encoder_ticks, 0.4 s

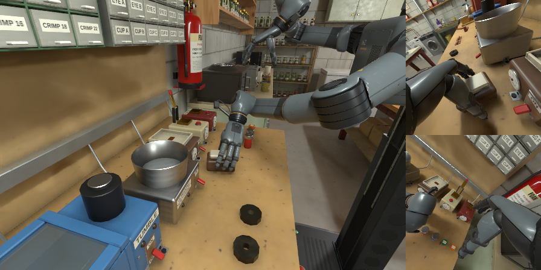R joints 81 52 -49 113 -116 99 -110, 487 -15 337, 0 0 -100, 100 0 0, 96, tips 17 -13 122, 29 106 124, 6 107 125, -18 107 121. L joints 50 49 -74 99 40 -109 171, 566 268 38, 28 12 -95, 25 -97 -5, 92, tips 17 8 124, 29 -101 125, 6 -101 125, -17 -101 121. Torso joints 766. Camera 443 871 420, 27 -86 -43, -95 -31 1
2970,2637,1490,3328,733,3173,798,96,17,-13,122,29,106,124,6,107,125,-18,107,121,2617,2602,1210,3170,2504,808,3992,92,17,8,124,29,-101,125,6,-101,125,-17,-101,121,766

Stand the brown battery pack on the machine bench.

2970,2637,1490,3328,734,3173,798,96,17,-13,122,29,106,124,6,107,125,-18,107,121,2615,2601,1208,3168,2502,811,3994,78,17,-1,124,28,-92,125,6,-93,125,-17,-94,121,766
